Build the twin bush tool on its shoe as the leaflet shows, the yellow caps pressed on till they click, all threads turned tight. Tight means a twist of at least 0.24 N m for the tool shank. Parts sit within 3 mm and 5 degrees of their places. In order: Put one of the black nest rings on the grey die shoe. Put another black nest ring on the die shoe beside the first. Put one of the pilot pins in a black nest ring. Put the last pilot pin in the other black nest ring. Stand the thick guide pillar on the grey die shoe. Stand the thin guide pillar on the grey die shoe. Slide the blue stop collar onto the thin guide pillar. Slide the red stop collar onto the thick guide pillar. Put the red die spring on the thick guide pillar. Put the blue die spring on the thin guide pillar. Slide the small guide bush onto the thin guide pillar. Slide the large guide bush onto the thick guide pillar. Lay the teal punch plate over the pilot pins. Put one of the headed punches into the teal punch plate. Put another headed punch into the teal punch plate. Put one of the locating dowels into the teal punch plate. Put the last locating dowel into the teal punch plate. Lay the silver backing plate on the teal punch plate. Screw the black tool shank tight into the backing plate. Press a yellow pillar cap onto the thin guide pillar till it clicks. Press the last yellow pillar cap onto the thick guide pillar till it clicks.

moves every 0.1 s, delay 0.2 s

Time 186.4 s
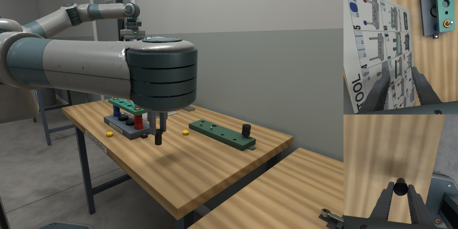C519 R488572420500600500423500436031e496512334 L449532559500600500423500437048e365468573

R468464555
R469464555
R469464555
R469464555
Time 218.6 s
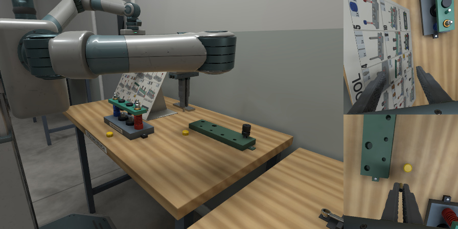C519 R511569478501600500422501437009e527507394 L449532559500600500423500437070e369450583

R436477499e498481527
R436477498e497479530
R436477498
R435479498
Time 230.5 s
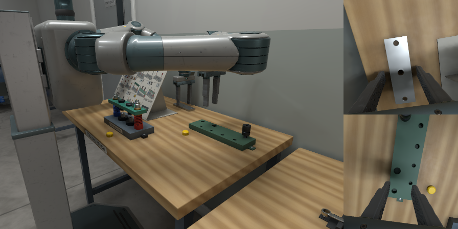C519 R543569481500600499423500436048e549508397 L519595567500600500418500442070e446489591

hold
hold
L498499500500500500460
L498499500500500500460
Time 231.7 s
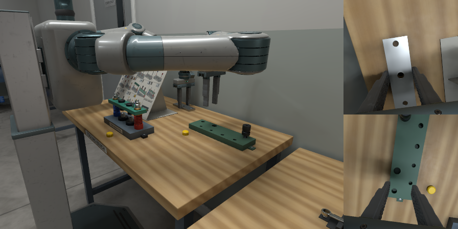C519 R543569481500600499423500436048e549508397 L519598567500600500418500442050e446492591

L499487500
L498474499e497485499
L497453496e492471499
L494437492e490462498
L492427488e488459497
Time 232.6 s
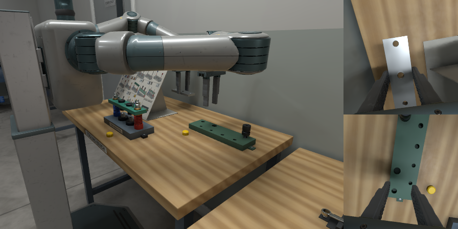C519 R543569481500600499423500436048e549507397 L516572563500600500418500442050e442476591

L489428483e487464490
L489428483e487465488
L489428483e488467487
L490428483e489468485
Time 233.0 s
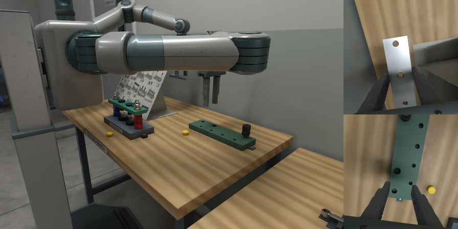C519 R543569481500600499423500436048e549508397 L513548557500600500418500442050e436463588

L489428482e489469484
L487433477e490469482
L483440470e490471482
L476458458e491473482
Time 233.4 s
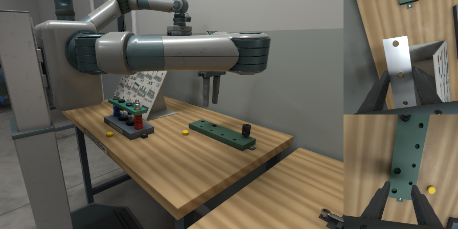C519 R543569481500600499423500436048e549508397 L510525551499600500418499442050e432451583

L470477447e492477483
L467494440e495481483
L467506440e499485483
L470523447e505493486
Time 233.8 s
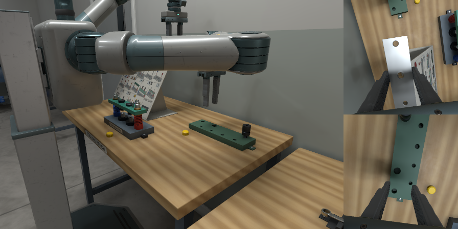C519 R543569481500600499423500436048e549508397 L503512537500600500418500442050e428441577

L474540455e511500489
L477552462e518507491
L480555466e521509490
L483547471e521509490
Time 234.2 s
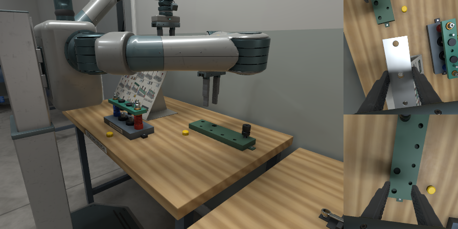C519 R543569481500600499423500436048e549508397 L493521519500600500418500442050e428437572

L486536477e518508491
L491520487e511505495
hold
L497500499
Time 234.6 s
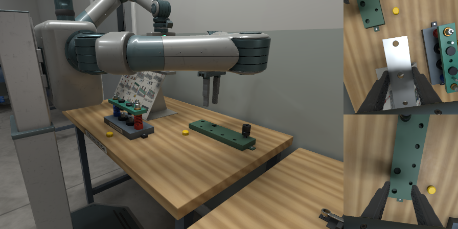C519 R543569481500600499423500436048e549508397 L488538510500600500418500442050e434439568

L498497500
hold
hold
hold
B499500500
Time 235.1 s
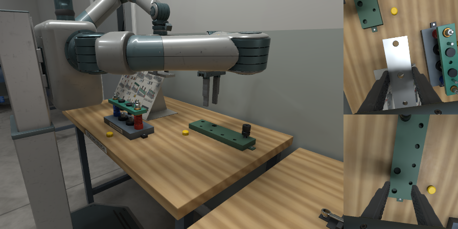C519 R543569481500600499423500436048e549508397 L488539509500600500418499442050e435439567

B492499500
B479499500
B463498500
B450497500
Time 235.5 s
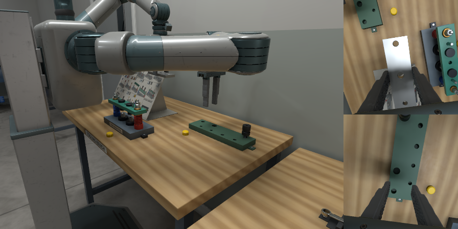C519 R542569480500600499423499436048e548508396 L487540508499600499418499442050e435439567

B441496500
B438496500
B441496500
B449496500
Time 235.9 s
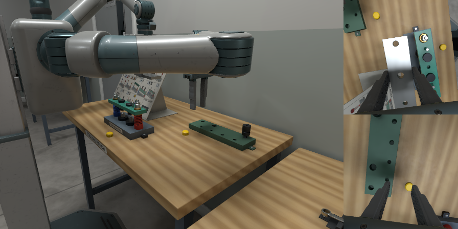C519 R525568466500600500423500436048e534507384 L470539494500600500418500442050e420439555

B460497500
B474498500
hold
hold
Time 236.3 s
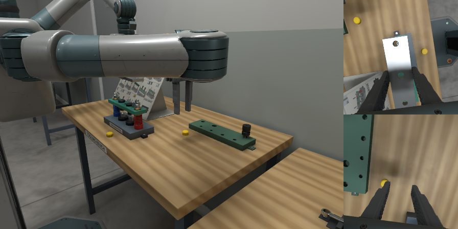C519 R510568454500600500423500436048e517508371 L455539481500600500418500442050e404439541

hold
hold
hold
hold
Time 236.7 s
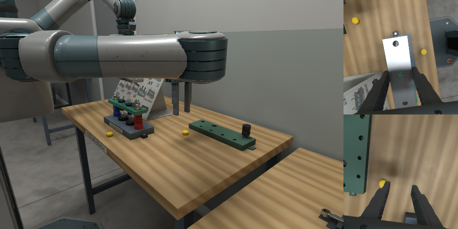C519 R510569454500600499423499436048e515508370 L455540482499600499418499442050e402440540

hold
hold
hold
hold
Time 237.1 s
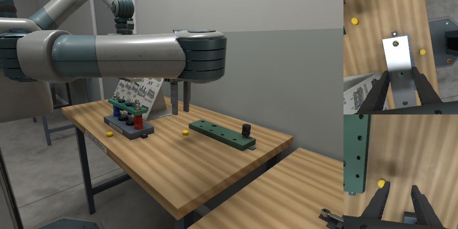C519 R509568453500600500423500436048e515507369 L454539481500600500418500442050e402439539

hold
hold
R508499499500495500500 L495507504500499499500
R519501499501489500500 L491519510500498499500
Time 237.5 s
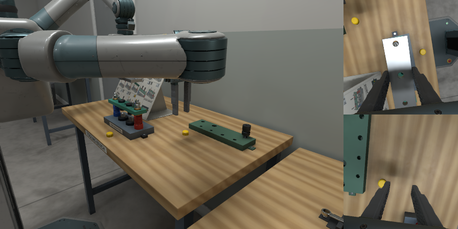C519 R510569453500600499423500436048e515508369 L454539481500600500418499442050e402439540

R537503498501479500500 L486537519500496500500e502513514
R550504497500472500500 L482547524500495500500e504517516
R560504496500467500500 L482546523500495500500e505517514
R563504495500465499500 L484537518e504515512
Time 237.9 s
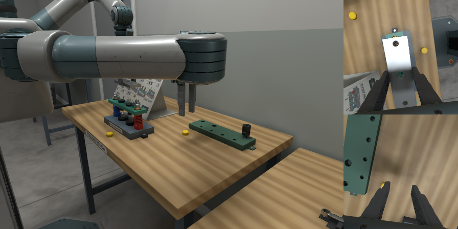C519 R517569453500600500433500426048e515508368 L452548485500600500420500440050e402441542

R564503495500465499500 L490520511500498500500e503510506
R564503495500465499500 L494507505
R564503495500465499500
R564504496501464499500
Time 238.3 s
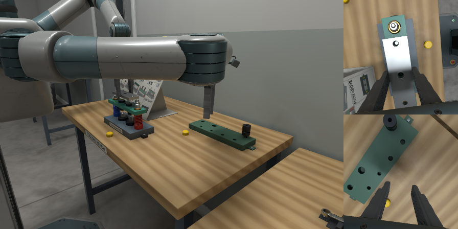C519 R539571451499600500468500405048e515509369 L448560491500600500422500437050e403446546

R563504496501464498500
R562503496500466498500
R552502497500471498500
R539501498500478498500
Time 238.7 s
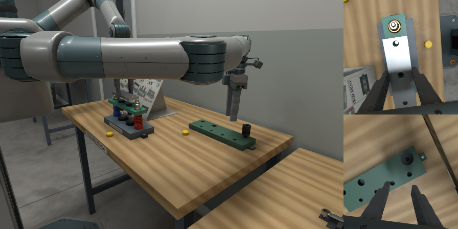C519 R561573449499600500509501400048e516510376 L447560491500600500422500437050e403446546

R522500499500487498500
hold
hold
hold
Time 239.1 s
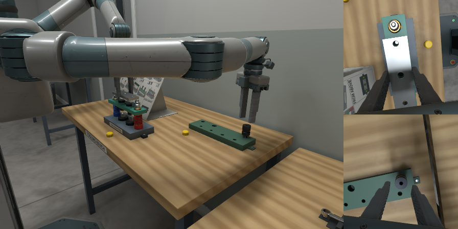C519 R574574448499600500532500405048e517510384 L447560491500600500422500437050e403446546

hold
hold
hold
hold
R498497500
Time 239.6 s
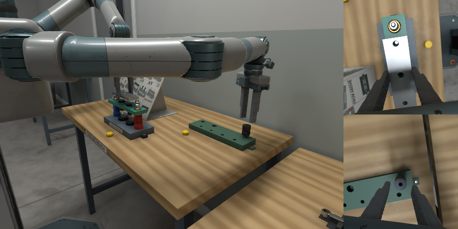C519 R574574448500600500533500406048e517510385 L447560491500600500422500437050e403446546

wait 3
R498504501 L499500499
R498510501 L499502498501500500500
R498519501 L499505498
R499524500 L499506499
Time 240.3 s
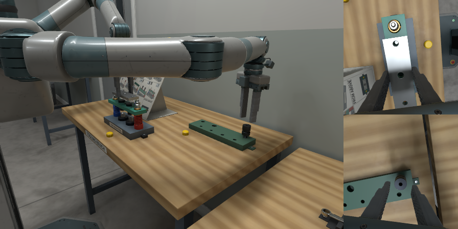C519 R574574449500600500533500406048e517510384 L447560491500600500422500437050e403446546

R499524500 L499508499
R499518500 L498508500
R498510500 L498508500
L498506500
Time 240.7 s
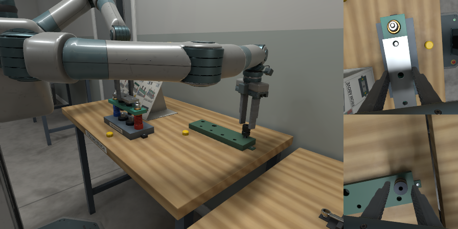C519 R574582449500600500533500406048e517513385 L448563490500600501422500437050e405447545

L498503500
hold
hold
R498498501500500500460 L498498500500500501500
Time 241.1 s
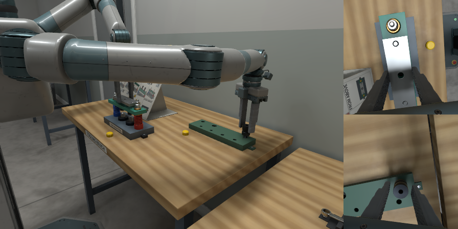C519 R574585449500600500533500406048e517515385 L448566490500600501422500437050e407449545

R498498501500500500460
R498498501500499500460
R499498500500499500490
R499498500500500500490
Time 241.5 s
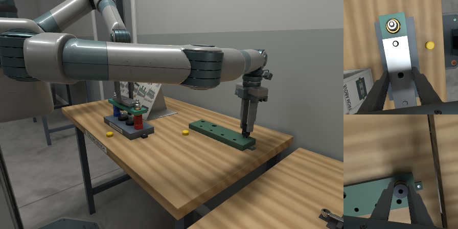C519 R574585449500600500533500406030e517515385 L448566490500600500423500437050e407449545

R499498500500500500490
hold
hold
hold
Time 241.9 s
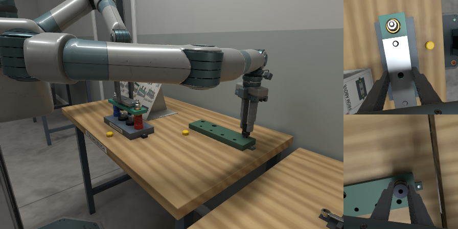C519 R574585449500600500533500406029e517515385 L448566490500600500423500437050e407449545

hold
R498490500 L498500500500500500512
R498480500
R498464500
R494454501500499500500 L498498501
R478453507500493500500 L498489501
